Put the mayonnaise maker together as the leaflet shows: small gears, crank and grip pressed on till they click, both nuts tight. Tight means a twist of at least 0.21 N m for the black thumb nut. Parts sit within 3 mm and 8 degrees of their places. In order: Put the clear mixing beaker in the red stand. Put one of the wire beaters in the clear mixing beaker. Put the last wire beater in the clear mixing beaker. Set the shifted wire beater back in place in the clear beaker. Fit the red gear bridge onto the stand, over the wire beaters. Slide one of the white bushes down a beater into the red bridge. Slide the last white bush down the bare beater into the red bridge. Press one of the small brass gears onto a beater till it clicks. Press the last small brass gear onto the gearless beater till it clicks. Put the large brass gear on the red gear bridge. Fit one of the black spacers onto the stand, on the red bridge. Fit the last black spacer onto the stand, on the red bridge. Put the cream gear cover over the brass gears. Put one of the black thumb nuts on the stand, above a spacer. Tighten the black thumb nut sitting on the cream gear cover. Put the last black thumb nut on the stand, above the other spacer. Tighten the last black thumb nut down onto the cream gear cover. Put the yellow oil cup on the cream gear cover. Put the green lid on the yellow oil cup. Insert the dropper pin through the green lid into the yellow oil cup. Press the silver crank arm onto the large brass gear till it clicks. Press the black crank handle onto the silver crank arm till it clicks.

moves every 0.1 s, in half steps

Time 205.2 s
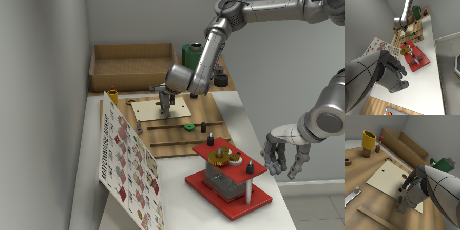C528 R490720656493599508478491597013t516530622i518572624m507547580r489543571e551638691 L563665491500600499560499420014t516465634i525434635m506434635r489434631e659639460

R504520500502496501500
R503512499
hold
hold
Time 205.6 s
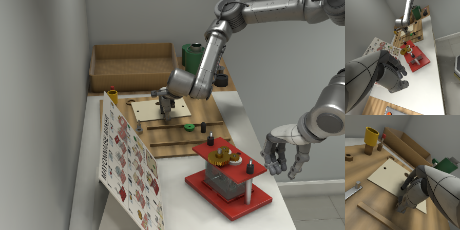C528 R490723656493599508477490597013t516530622i518572624m507547580r489543571e551639690 L563665491500600499560499420014t516465634i525434635m506434635r489434631e659638460

Rt500499501
hold
R502502501
R502504501
R502506501
R502510501497500501500
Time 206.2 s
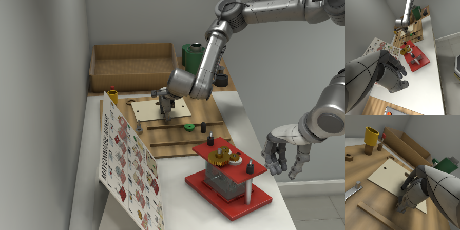C528 R490723656493599508477490597012t517531621i518572624m507547580r489543571e551639690 L563665491500600499560500420014t516465634i525434635m506434635r489434631e659638460

R502512501t499498502
R502498501500500500500
R501496503503500499500t499497503
hold
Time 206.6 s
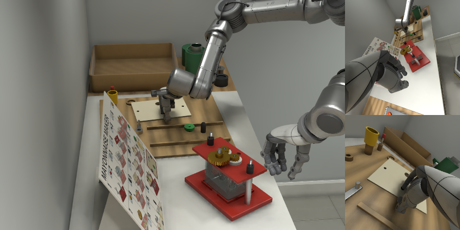C528 R490723656493599508476491597014t516529623i518572624m507547580r489543571e551639691 L563666491500600499560499420014t516465634i525434635m506434635r489434631e659639460

R503498499t500499500
Rt500501499
hold
Rt501506499i501496499
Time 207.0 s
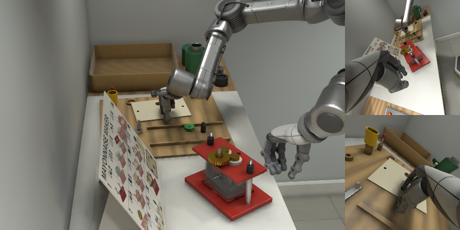C528 R490723656493599508477490597014t516529623i518572624m507547580r489543571e551639691 L563665491500600499560499420014t516465634i525434635m506434635r489434631e659638460

Ri501494500
Rt500501500
Ri500498500
Rt501513496i502488494m500500499r500500499
Rt503526490i505477487m500500496r500500497
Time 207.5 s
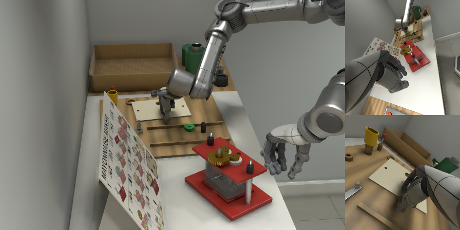C528 R490723656493599508477490597010t517531622i518568624m507547580r489543571e551639691 L563665491500600499560499420014t516465634i525434635m506434635r489434631e659638460

Rt504535483i507469479
Rt504535483m500500497r500500497
Rt504536483i507468478m500500497r500500497
Rt504535483m500500497r500500497
